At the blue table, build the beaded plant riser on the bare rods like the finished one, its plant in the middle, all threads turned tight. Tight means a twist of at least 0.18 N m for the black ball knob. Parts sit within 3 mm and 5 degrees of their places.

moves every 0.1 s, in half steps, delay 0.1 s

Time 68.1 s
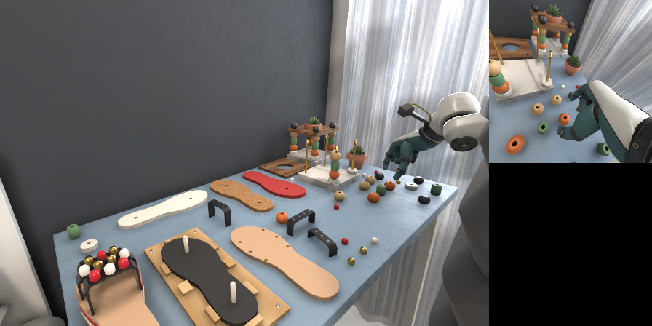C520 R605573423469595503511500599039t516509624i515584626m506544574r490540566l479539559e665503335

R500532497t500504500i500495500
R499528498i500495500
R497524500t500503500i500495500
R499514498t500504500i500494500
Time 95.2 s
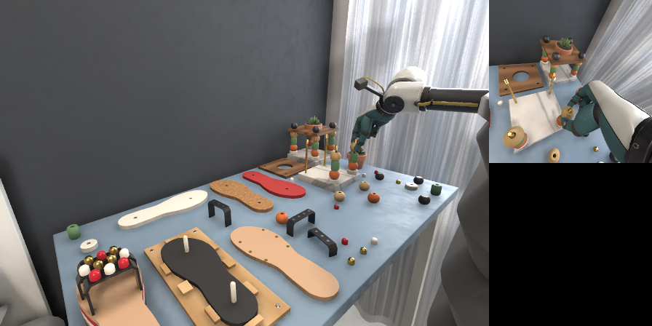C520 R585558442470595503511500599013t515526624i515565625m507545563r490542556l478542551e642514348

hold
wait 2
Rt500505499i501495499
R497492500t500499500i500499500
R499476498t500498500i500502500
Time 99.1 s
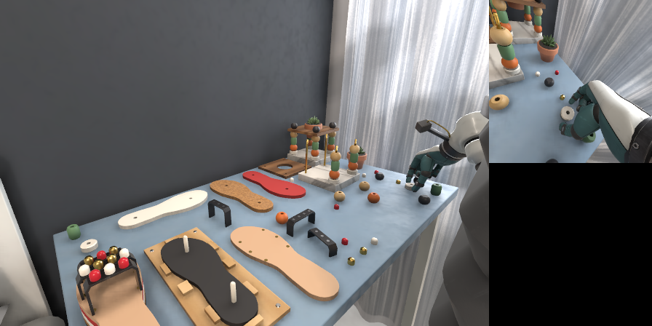C520 R622583423470595509528500596029t515516624i515576625m506543574r490540566l478539559e667502332

R500496500500500500500t500504500i500495500
R499496498t500504500i500495500
Rt500504500i500495500
Rt500504500i500495500
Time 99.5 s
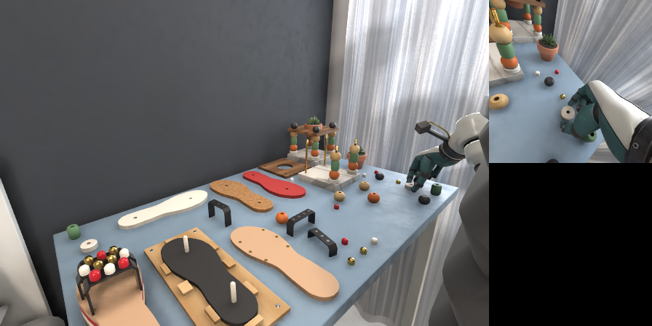C520 R622583423470595509528500596021t515521624i515569625m507543574r490540566l478539559e666503331

Rt500504500i500495500
Rt500501500i500499500
Rt500504499i500495499m500500499r500500499l500500499
Rt500509498i501491497m500500497r500500497l501500497
Rt501510498i502490497
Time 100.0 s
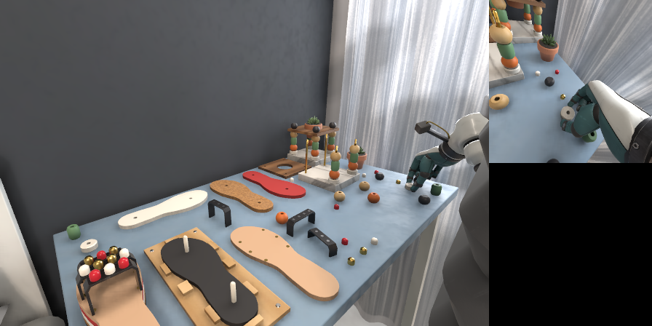C520 R622583423470595509528500596018t515522624i515567626m507543574r490540566l478539559e666503331

R498488501t501511498i502490497m500500497r500500497l501501497
R498472501m500500497r500500497l501501497
R492454506m500500497
R479442513m500500497r500500497l500500498
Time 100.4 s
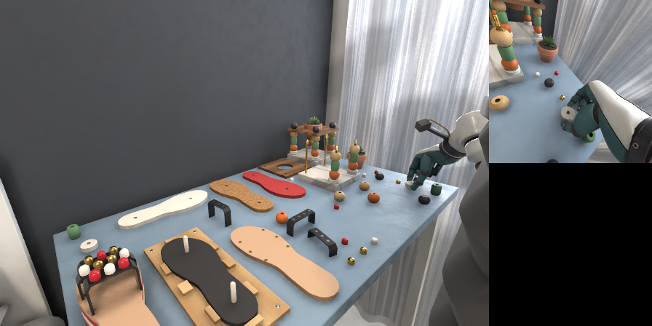C520 R622582423470595509528500596016t515523624i516565625m507544571r490540563l479540556e668501333

R464432526
R451428538m500500497r500501497l500500498
R440426546
R437424549m500500497r500501498l500501498
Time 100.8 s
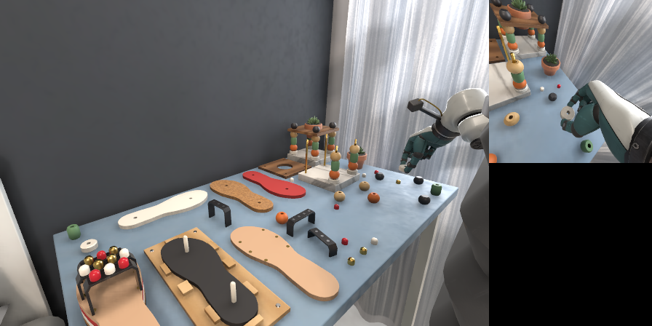C520 R616569428470595509528500596016t515523624i516565625m507544567r490540559l479540553e670493341

R437422549
R439422549t502511498m500501498r499501499
R439420549
R438420548
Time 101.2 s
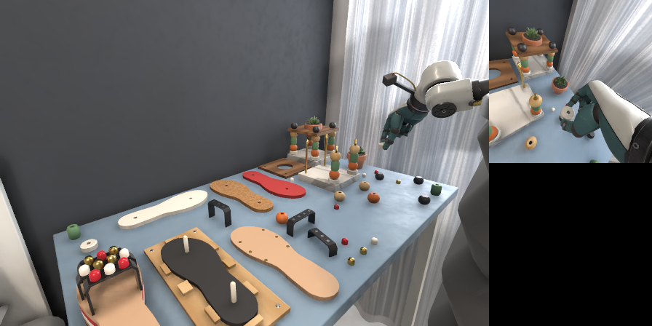C520 R605555436471595509528500596016t515523624i516565625m507544564r490541557l478541552e664495349

R440430546r500501499l500501499
R441446548
R439468549
R435496550
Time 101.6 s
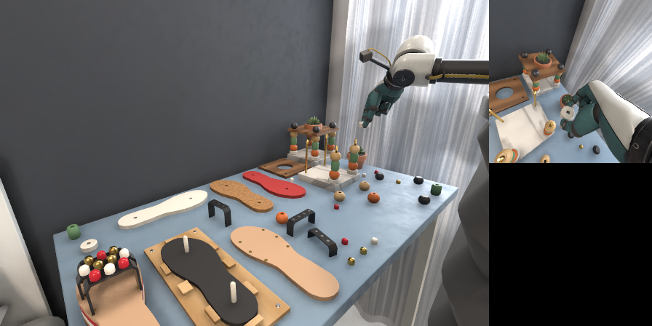C520 R591540448470595509528500596016t516524624i516565625m507545563r490542556l478542551e648504355

R437518549
R439528545
R453530534
R473528520
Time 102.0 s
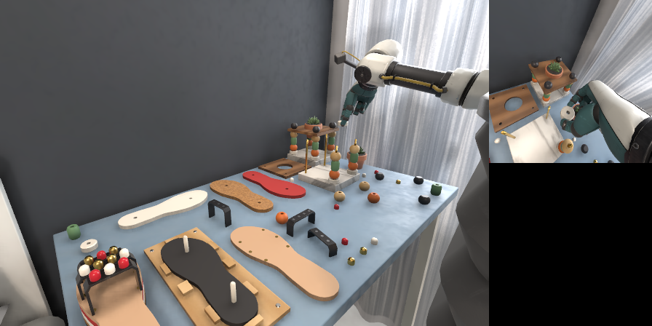C520 R578542458471595508528501596016t516524624i516565625m507545563r490542556l478542551e623513359

R490518507
hold
R500498497
hold
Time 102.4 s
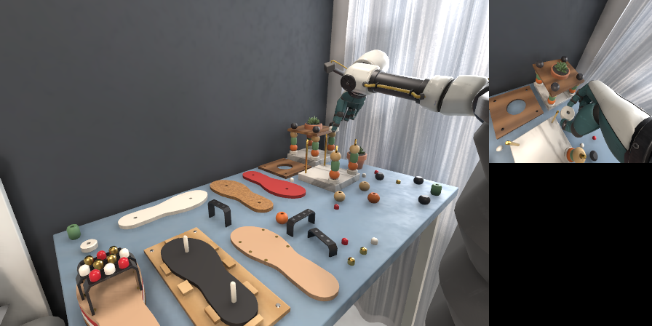C520 R574546461471595509528500596016t516524624i516565625m507545563r490542556l478542551e616514360

hold
hold
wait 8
R490498500
R479500505497500500500
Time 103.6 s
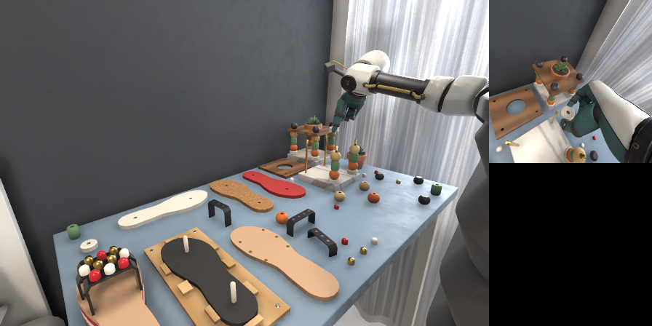C520 R574547461471595509528500596016t516524624i516565625m507545563r490542556l478542551e616514360

R474500509
R476500508
R485502503
R494504499
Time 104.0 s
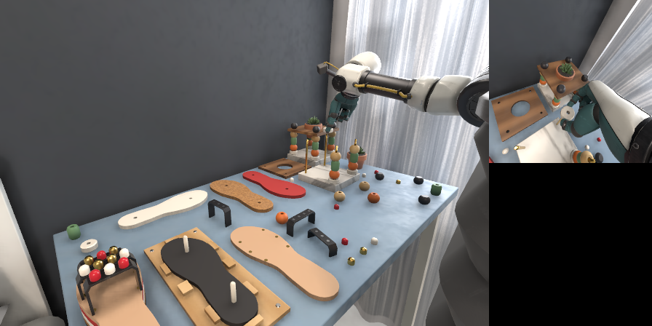C520 R570548462471595507528501596016t516524624i516565625m507545563r490542556l478542551e610513361

R500502497
R500504497
R500504497
R499504498
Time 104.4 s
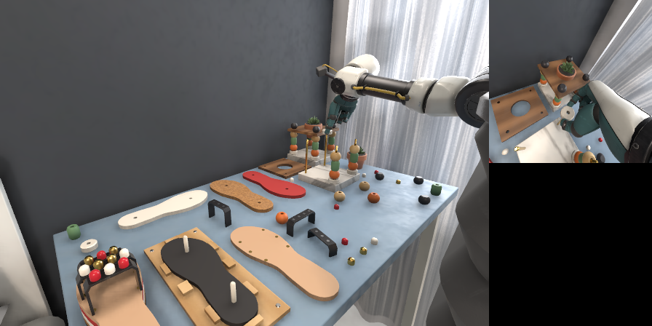C520 R570549463471595507528501596016t516524624i516565625m507545563r490542556l478542551e609513361

hold
R499498496
hold
hold
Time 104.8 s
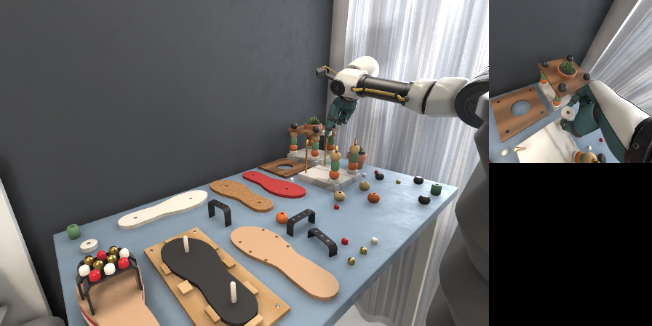C520 R569550463471595508528501596016t516524624i516565625m507545563r490542556l478542551e608514361

hold
R500510497
R500526497
R500548497
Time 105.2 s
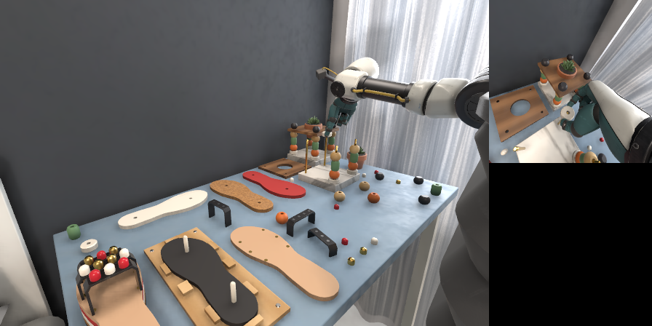C520 R569551463471595508528501596016t516524624i516565625m507545563r490542556l478542551e608514361

R500562497
R500572497500500500500
R498574497
R499564496
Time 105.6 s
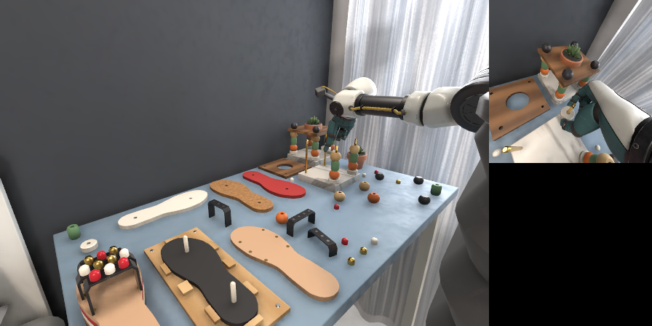C520 R569566463471595507528502596016t516524624i516565625m507545563r490542556l478542551e606515359

R500552497
R500536497
R500522497
R499508496
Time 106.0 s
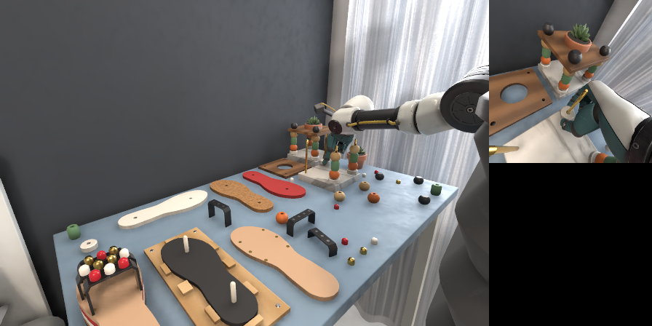C520 R569576463471595507528502596016t516524624i516565625m507545563r490542556l478542551e601515359

hold
R500496497
hold
R500496497
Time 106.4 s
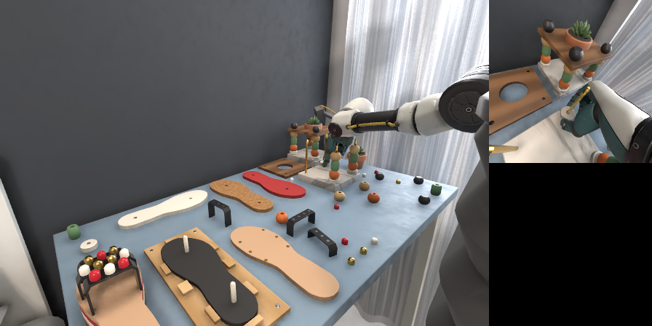C520 R569577463471595507528501596016t516524624i516566625m507545563r490542556l478542551e600514359

Rt501505499i500495499
R500494497t500501500i500500501
R500484497t500498500i500502500
R500466497t500496500i501504500
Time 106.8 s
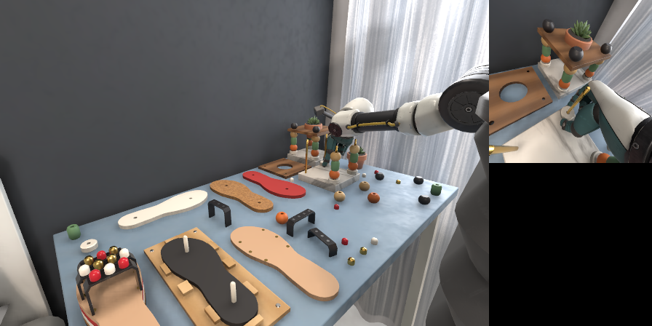C520 R569577463471595507528501596018t516523624i515567626m507545563r490542556l478542551e600514360

R500440497t500489500i500511499m500499503r500499502l500499501
R500412497t500486500i500517500m500500506r500497503l501497503
R499394498t499490500i499513500m500498507r500499506l500499504
R498392497m500500506r500499504l500499503
